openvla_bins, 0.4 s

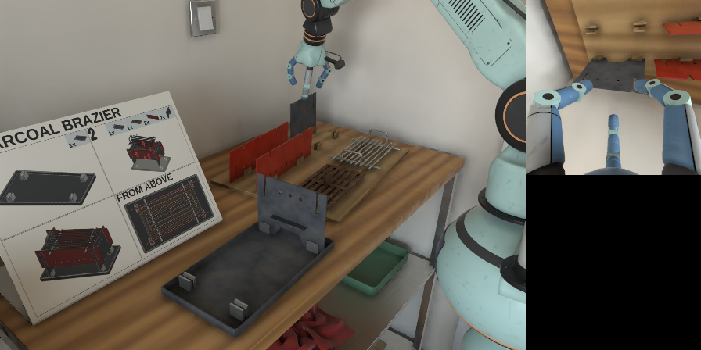R 126 -258 1336, -7 69 72, -92 23 -31, 69, tips 0 -42 147, 37 22 147, -37 21 147. Base. Camera 525, 1 -90 -43

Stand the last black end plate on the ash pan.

130 118 152 131 121 110 123 128 128 128 128 128 128 128 128 128 128 128 128
